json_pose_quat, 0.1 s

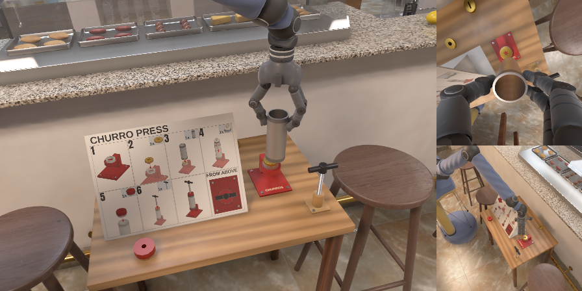R 361 -1082 266, -1 1 -100, -58 -82 -1, 48, tips 0 -36 176, 15 35 178, -15 34 178. Base. Camera -351 -673 758, 78 -25 -57, -34 -94 -5
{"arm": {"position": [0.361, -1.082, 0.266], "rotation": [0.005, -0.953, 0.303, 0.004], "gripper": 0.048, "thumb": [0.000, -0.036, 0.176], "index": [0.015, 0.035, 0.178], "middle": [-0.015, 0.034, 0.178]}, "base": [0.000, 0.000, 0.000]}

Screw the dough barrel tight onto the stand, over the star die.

{"arm": {"position": [0.398, -1.091, 0.260], "rotation": [0.007, -0.988, 0.155, 0.002], "gripper": 0.033, "thumb": [0.000, -0.017, 0.171], "index": [0.015, 0.019, 0.174], "middle": [-0.015, 0.019, 0.175]}}
